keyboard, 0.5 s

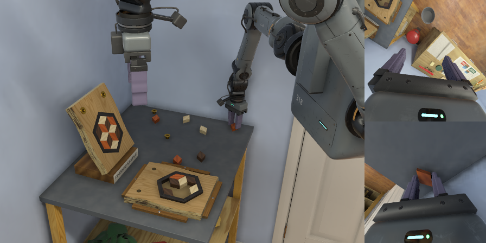R 259 965 1649, 0 100 0, -62 0 78, 34. L -84 367 768, 0 100 0, 18 0 -98, 94. Base. Camera 1839, 1 50 86, 100 -2 0

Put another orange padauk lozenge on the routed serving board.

R> a1 r12 s2 x15
